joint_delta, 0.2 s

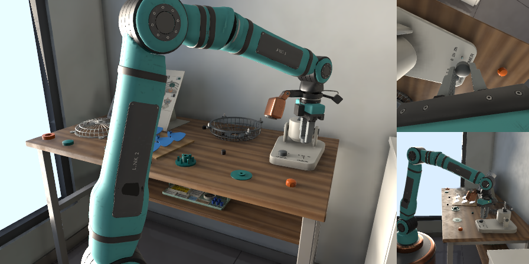R joints 50 8 100 0 72 -156, 485 -513 109, -1 1 -100, -96 -27 1, 29. Base. Camera -497 -293 441, 94 14 -32, 14 -99 0

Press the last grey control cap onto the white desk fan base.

R500507529503458499471 B500500500
